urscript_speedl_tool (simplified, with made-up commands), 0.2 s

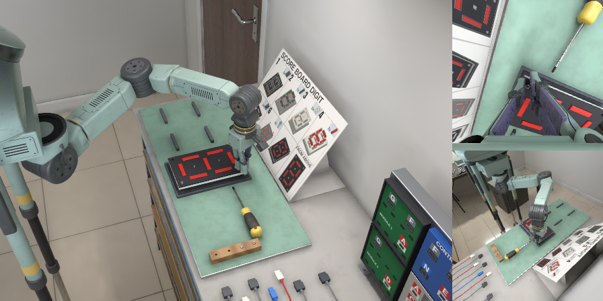R 56 1049 1089, 0 100 0, -73 1 -69, 8. Base. Camera 1115, 0 67 74, 100 0 0

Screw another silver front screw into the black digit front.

speedl(in_tool([-0.005, 0.012, 0.000, 0.01, 0.01, 2.20]), a=5)
rq_move(254)
set_base([0.000, 0.000, 0.00])
